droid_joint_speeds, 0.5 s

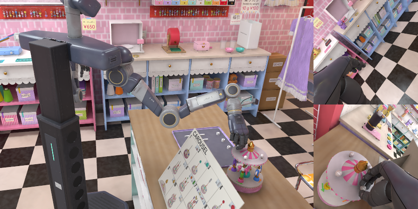R joints 69 56 -12 58 -27 -102 70, 231 -747 175, 0 0 -100, -76 -65 0, 7, tips 15 36 125, 23 58 125, 6 58 126, -10 41 61, -21 40 55. L joints 21 27 11 122 1 -112 -9, 410 368 219, 0 0 -100, -92 -39 1, 96, tips 15 12 123, 21 -106 124, 4 -106 125, -13 -107 122, -28 -104 102. Torso joints 616. Base. Camera -816 -964 858, 76 47 -44, 54 -84 3

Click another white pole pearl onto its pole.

[0.00, 0.00, 0.00, -0.01, 0.00, 0.01, 0.01, 1.00, -0.002, -0.008, 0.002, 0.001, 0.004, 0.001, 0.000, 0.003, 0.002, 0.000, 0.000, 0.000, 0.000, 0.000, 0.000, 0.00, 0.00, 0.00, 0.00, 0.00, 0.00, 0.00, 0.00, 0.000, 0.000, 0.000, 0.000, 0.000, 0.000, 0.000, 0.000, 0.000, 0.000, 0.000, 0.000, 0.000, 0.000, 0.000, 0.000, 0.000, 0.000, 0.000]
